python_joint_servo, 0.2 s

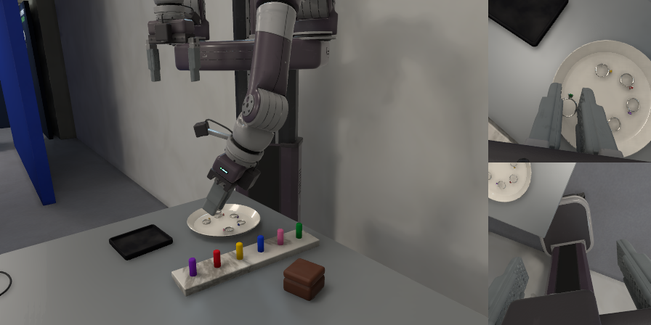R joints -20 5 34 114 0 28 20, 339 -88 314, 0 0 -100, 0 -100 0, 94. L joints -1 76 16 62 49 41 41, 508 74 75, -7 -50 -87, -99 13 0, 19. Torso joints 928. Camera 1125 357 366, -90 -32 -29, -33 94 -3
right.servo_j([-0.350, 0.079, 0.594, 1.985, 0.000, 0.485, 0.350])
right.gripper.move(0.094)
left.servo_j([-0.010, 1.328, 0.285, 1.074, 0.852, 0.721, 0.721])
left.gripper.move(0.019)
torso.move(0.928)

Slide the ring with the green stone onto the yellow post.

right.servo_j([-0.350, 0.080, 0.594, 1.984, -0.001, 0.485, 0.351])
left.servo_j([0.039, 1.319, 0.267, 1.069, 0.873, 0.711, 0.802])
left.gripper.move(0.011)
